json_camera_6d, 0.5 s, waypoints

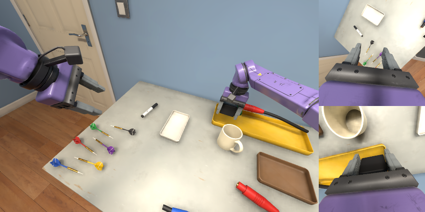R 322 35 651, -5 79 61, -87 -33 36, 68. L -173 -16 378, 42 33 85, 3 93 -38, 60. Base. Camera 561, 0 -74 -67
{"right": {"position": [0.322, 0.035, 0.651], "rotation": [-0.488, 0.512, -0.707, -0.871, -0.329, 0.364], "gripper": 0.068}, "left": {"position": [-0.173, -0.016, 0.378], "rotation": [0.908, -0.180, -0.378, 0.027, 0.926, -0.378], "gripper": 0.060}, "base": [0.000, 0.000, 0.000]}

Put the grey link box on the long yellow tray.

{"right": {"position": [0.332, 0.029, 0.652], "rotation": [-0.508, 0.547, -0.665, -0.861, -0.321, 0.394], "gripper": 0.058}, "left": {"position": [-0.174, -0.016, 0.377], "rotation": [0.907, -0.178, -0.382, 0.026, 0.928, -0.371], "gripper": 0.060}, "base": [0.000, 0.000, 0.001]}
